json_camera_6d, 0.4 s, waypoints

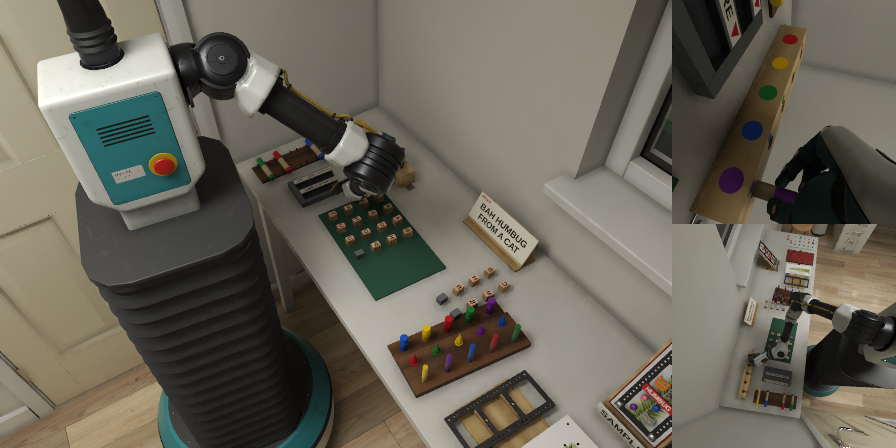R 173 -182 1527, 88 18 44, -17 -74 65, 2, tips 15 34 124, 16 60 125, 6 44 69, -10 40 61, -21 38 55. Base. Camera 1850, -7 -67 -74
{"arm": {"position": [0.173, -0.182, 1.527], "rotation": [-0.441, 0.644, 0.625, -0.169, -0.743, 0.647], "gripper": 0.002, "thumb": [0.015, 0.034, 0.124], "index": [0.016, 0.060, 0.125], "middle": [0.006, 0.044, 0.069], "ring": [-0.010, 0.040, 0.061], "little": [-0.021, 0.038, 0.055]}, "base": [0.000, 0.000, 0.000]}

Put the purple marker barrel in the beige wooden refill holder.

{"arm": {"position": [0.171, -0.182, 1.526], "rotation": [-0.436, 0.647, 0.626, -0.169, -0.742, 0.649], "gripper": 0.006, "thumb": [0.015, 0.031, 0.124], "index": [0.016, 0.063, 0.126], "middle": [0.006, 0.044, 0.069], "ring": [-0.010, 0.040, 0.061], "little": [-0.020, 0.038, 0.055]}, "base": [0.000, 0.000, 0.000]}
